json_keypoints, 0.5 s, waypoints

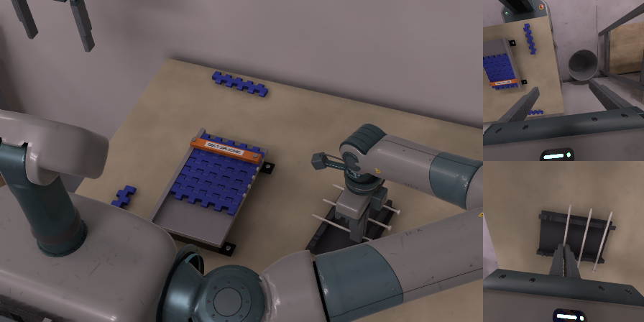R 466 -315 35, 0 0 -100, 99 -16 0, 4. L 548 358 311, 0 0 -100, 0 100 0, 128. Base. Camera -318 -479 1215, 57 30 -76, 38 -92 -8
{"right": {"points": [466.5, -314.4, 155.3, 454.5, -312.6, 35.3, 477.9, -316.5, 35.3]}, "left": {"points": [548.1, 358.1, 430.8, 547.8, 432.1, 310.8, 548.0, 284.1, 310.8]}, "base": [0.0, 0.0, 0.000]}

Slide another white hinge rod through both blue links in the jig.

{"right": {"points": [463.4, -294.1, 176.9, 452.7, -292.8, 57.0, 473.0, -295.6, 56.9]}, "left": {"points": [548.2, 357.9, 430.8, 548.0, 431.9, 310.8, 548.1, 283.9, 310.8]}}
